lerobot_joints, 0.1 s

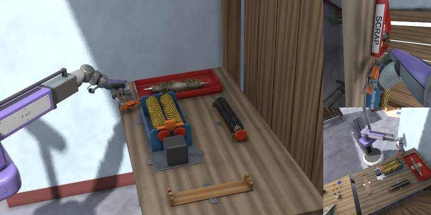R joints -25 87 127 -60 -69 17, 721 116 47, 5 -79 -61, 100 6 1, 15, tips 15 21 122, 15 70 123, 7 32 70, -8 29 65, -17 31 57. Torso joints 510. Base. Camera -60 -1506 1042, 44 75 -50, 83 -55 -8
{"j1.pos": -25.1, "j2.pos": 87.3, "j3.pos": 126.6, "j4.pos": -59.8, "j5.pos": -69.3, "j6.pos": 16.7, "grip.pos": 17, "thumb_x.pos": 14.9, "thumb_y.pos": 20.9, "thumb_z.pos": 121.7, "index_x.pos": 14.7, "index_y.pos": 70.3, "index_z.pos": 122.5, "middle_x.pos": 7.1, "middle_y.pos": 32.3, "middle_z.pos": 70.1, "ring_x.pos": -7.6, "ring_y.pos": 28.7, "ring_z.pos": 64.7, "little_x.pos": -16.7, "little_y.pos": 31.1, "little_z.pos": 56.7, "t1.pos": 510.1, "forward.pos": 0.0, "left.pos": 0.0, "turn_left.pos": 0.0}

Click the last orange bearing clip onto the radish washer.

{"j1.pos": -24.9, "j2.pos": 87.7, "j3.pos": 126.1, "j4.pos": -59.6, "j5.pos": -69.2, "j6.pos": 16.4, "grip.pos": 1, "thumb_x.pos": 16.1, "thumb_y.pos": 38.8, "thumb_z.pos": 116.7, "index_x.pos": 17.1, "index_y.pos": 52.8, "index_z.pos": 118.7, "middle_x.pos": 7.1, "middle_y.pos": 33.0, "middle_z.pos": 69.8, "ring_x.pos": -7.7, "ring_y.pos": 29.3, "ring_z.pos": 63.3, "little_x.pos": -16.2, "little_y.pos": 30.9, "little_z.pos": 57.9, "t1.pos": 510.2, "forward.pos": 0.0, "left.pos": 0.2, "turn_left.pos": 0.0}
